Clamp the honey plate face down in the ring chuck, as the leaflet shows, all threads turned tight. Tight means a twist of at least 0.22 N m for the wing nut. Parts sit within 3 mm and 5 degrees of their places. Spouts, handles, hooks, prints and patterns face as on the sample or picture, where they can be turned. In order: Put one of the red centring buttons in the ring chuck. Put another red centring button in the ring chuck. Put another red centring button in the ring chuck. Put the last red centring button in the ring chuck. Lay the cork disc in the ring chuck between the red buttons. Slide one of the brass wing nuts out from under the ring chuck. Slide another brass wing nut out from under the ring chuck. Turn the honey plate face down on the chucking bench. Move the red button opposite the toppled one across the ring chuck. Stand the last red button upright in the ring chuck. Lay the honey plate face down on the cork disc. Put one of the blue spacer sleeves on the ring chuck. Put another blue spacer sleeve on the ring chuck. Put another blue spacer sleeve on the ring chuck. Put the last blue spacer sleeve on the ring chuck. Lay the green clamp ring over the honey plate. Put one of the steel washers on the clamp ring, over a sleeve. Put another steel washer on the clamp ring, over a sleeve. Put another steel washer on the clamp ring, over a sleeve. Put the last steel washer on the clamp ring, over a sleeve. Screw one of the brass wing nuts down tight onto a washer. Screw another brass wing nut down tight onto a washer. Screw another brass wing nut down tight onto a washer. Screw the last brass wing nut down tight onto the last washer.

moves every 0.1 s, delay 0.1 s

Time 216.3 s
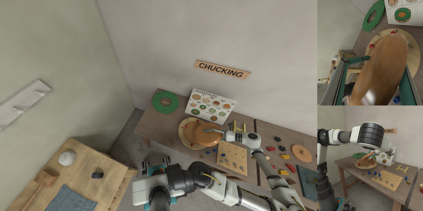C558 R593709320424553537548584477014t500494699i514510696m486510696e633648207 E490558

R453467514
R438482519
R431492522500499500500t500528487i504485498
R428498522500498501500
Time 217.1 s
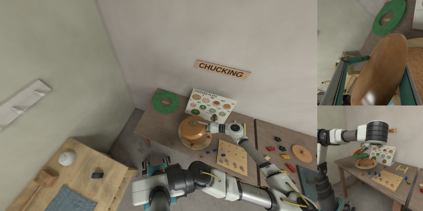C558 R559698331423553534549585478014t500495699i514510696m486510696e638646220 E490558

R426501522
R427501522
R427501522500499500500
R426501522
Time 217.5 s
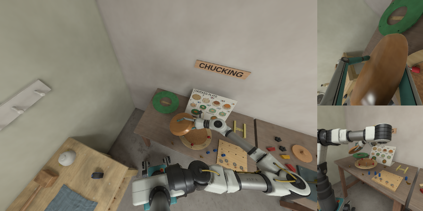C558 R536699338422554533549584479014t500495699i514510696m486510696e642647241 E490558

R426501522500498500500
R426503522
R428506522
R432513521500499500500t500529486i504485499e472529577
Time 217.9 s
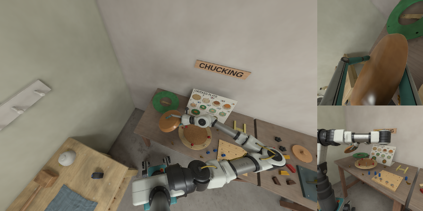C558 R513700345422554531550584480014t500495699i514510696m486510696e640655268 E490558

R439521519
R448530516
R456535513
R464541510501500500500
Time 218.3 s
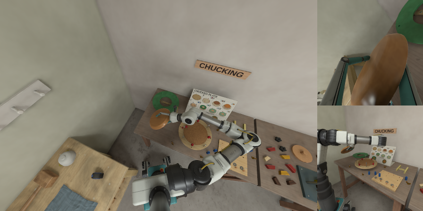C558 R494706352421554530550584480014t500495699i514510696m486510696e631664291 E490558

R470545509
R474548508
R477547507500500500500e481522519
R481542505e484519515
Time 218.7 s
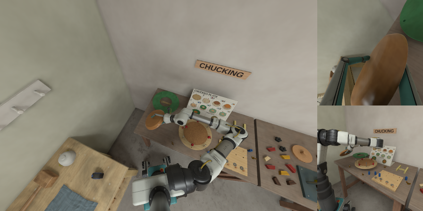C558 R484720356421553530550585481014t500495699i514510696m486510696e623671302 E490558

R485533504e487515511
R490520501
hold
hold
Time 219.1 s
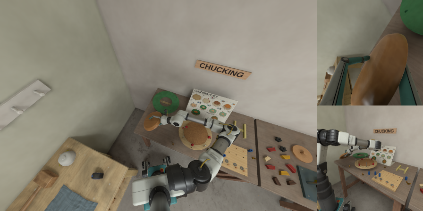C558 R479732357421553530550585481014t500495699i514510696m486510696e618676306 E490558

hold
hold
R505500496
R512501493
R518502490
